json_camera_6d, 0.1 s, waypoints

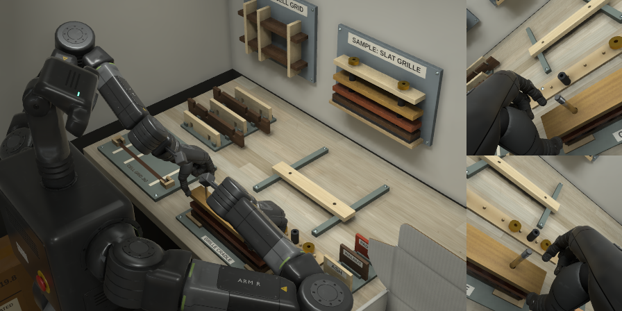R 67 187 1544, 2 77 64, 78 -41 47, 32, tips 15 14 124, 15 79 126, 7 43 70, -10 41 62, -22 40 55. L -87 76 1705, 9 82 57, -79 41 -46, 32, tips 16 -14 124, 16 -79 126, 6 -44 70, -10 -40 63, -21 -39 57. Base. Camera 2040, -6 -79 -61
{"right": {"position": [0.067, 0.187, 1.544], "rotation": [-0.627, -0.490, 0.605, 0.779, -0.413, 0.473], "gripper": 0.032, "thumb": [0.015, 0.014, 0.124], "index": [0.015, 0.079, 0.126], "middle": [0.007, 0.043, 0.070], "ring": [-0.010, 0.041, 0.062], "little": [-0.022, 0.040, 0.055]}, "left": {"position": [-0.087, 0.076, 1.705], "rotation": [0.611, 0.404, -0.680, -0.786, 0.408, -0.464], "gripper": 0.032, "thumb": [0.016, -0.014, 0.124], "index": [0.016, -0.079, 0.126], "middle": [0.006, -0.044, 0.070], "ring": [-0.010, -0.040, 0.063], "little": [-0.021, -0.039, 0.057]}, "base": [0.000, 0.000, 0.000]}

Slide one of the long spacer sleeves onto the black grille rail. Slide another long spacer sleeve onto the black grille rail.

{"right": {"position": [0.084, 0.167, 1.546], "rotation": [-0.685, -0.507, 0.524, 0.727, -0.434, 0.532], "gripper": 0.033, "thumb": [0.015, 0.014, 0.124], "index": [0.015, 0.079, 0.126], "middle": [0.007, 0.043, 0.074], "ring": [-0.010, 0.041, 0.064], "little": [-0.021, 0.039, 0.058]}, "left": {"position": [-0.069, 0.058, 1.703], "rotation": [0.541, 0.380, -0.750, -0.833, 0.363, -0.417], "gripper": 0.033, "thumb": [0.015, -0.014, 0.124], "index": [0.015, -0.079, 0.126], "middle": [0.006, -0.044, 0.072], "ring": [-0.010, -0.040, 0.065], "little": [-0.021, -0.039, 0.059]}, "base": [0.000, 0.000, 0.000]}
